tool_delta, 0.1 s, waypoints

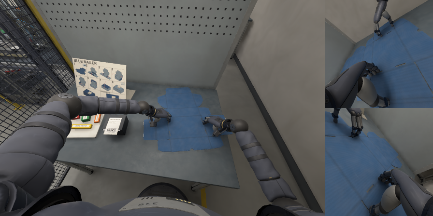R 302 663 366, 1 100 2, -38 -1 92, 78, tips 12 2 125, 21 94 125, 4 95 125, -12 95 122, -28 96 107. L 0 663 412, 1 100 1, -92 1 -38, 79, tips 16 0 124, 21 -94 125, 4 -94 125, -12 -95 122, -28 -96 107. Base. Head 4 51. Camera 680, 0 78 63, 100 0 0

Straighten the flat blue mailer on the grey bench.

R517479507501501512504t507495499m500498500r500499500l501501500 L492499505499500512501t497500500i500500500m500497501r500500500l501499500 B500500500 E497500
